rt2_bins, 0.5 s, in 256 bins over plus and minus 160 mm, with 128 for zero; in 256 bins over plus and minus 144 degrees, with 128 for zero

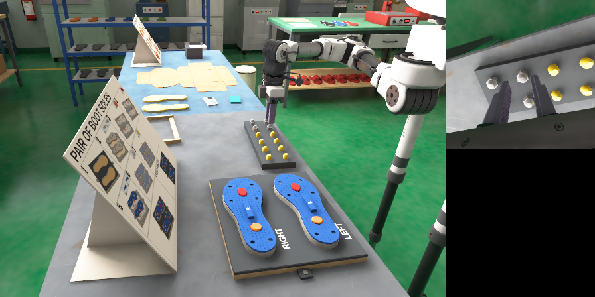R 607 -149 62, 0 -1 -100, -15 99 0, 29. Base. Camera 743 902 510, 2 -88 -48, -100 -3 2

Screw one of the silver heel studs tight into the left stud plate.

0 129 129 110 128 128 128 187 128 128 128
